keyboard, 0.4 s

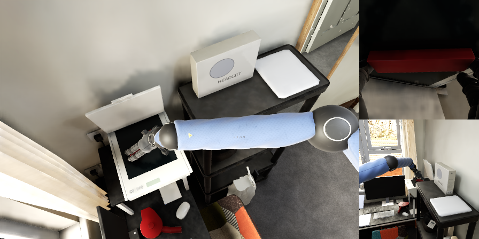R -264 928 472, -49 80 35, -63 -5 -77, 148, tips 0 -86 177, 15 89 177, -15 79 181. Camera 1080, -9 84 53, 99 10 0

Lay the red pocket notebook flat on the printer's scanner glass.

> z5 thumb 0 -5 -1 index 0 0 1 middle 0 9 -2
